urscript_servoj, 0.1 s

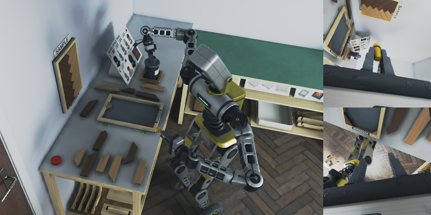R joints 64 133 -69 94 -50 106 166, 106 -538 294, 0 46 -89, -31 -84 -44, 51. L joints 53 61 -59 120 -28 30 -166, 400 52 319, 14 -99 -1, 0 -1 100, 15. Torso joints 428. Base. Camera 1041 905 1506, -43 -59 -68, -84 53 6
servoj([1.1227, 2.3199, -1.1983, 1.6459, -0.8672, 1.8535, 2.9036]) # right
rq_move(136) # right
servoj([0.9334, 1.0725, -1.0335, 2.0923, -0.4854, 0.5174, -2.9020]) # left
rq_move(220) # left
set_torso([0.428])
set_base([0.000, 0.000, 0.0000])

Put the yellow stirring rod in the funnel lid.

servoj([0.9731, 2.3286, -1.1498, 1.7396, -0.6544, 1.7712, 2.8711]) # right
servoj([0.9313, 1.0694, -1.0282, 2.0875, -0.4767, 0.5219, -2.9052]) # left
rq_move(234) # left
set_base([0.000, 0.000, -0.0001])
